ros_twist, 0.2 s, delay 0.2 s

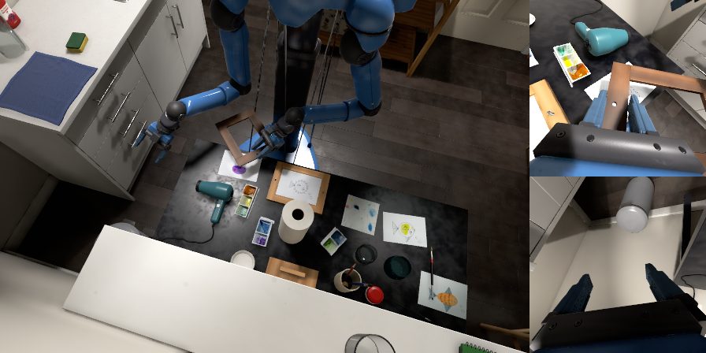R 460 -455 131, 63 -45 -64, 23 89 -40, 94. L 293 -37 94, 57 -51 -64, -67 -74 0, 39. Base. Camera 879 178 1244, -39 -12 -91, -32 95 2

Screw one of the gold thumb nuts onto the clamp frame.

right_twist: {linear: {x: 0.000, y: 0.000, z: 0.000}, angular: {x: 0.00, y: 0.00, z: 0.00}}
right_gripper: {position: 0.094}
left_twist: {linear: {x: 0.000, y: 0.000, z: 0.000}, angular: {x: 0.00, y: 0.00, z: 0.00}}
left_gripper: {position: 0.000}
cmd_vel: {linear: {x: 0.073, y: 0.029}, angular: {z: 0.40}}
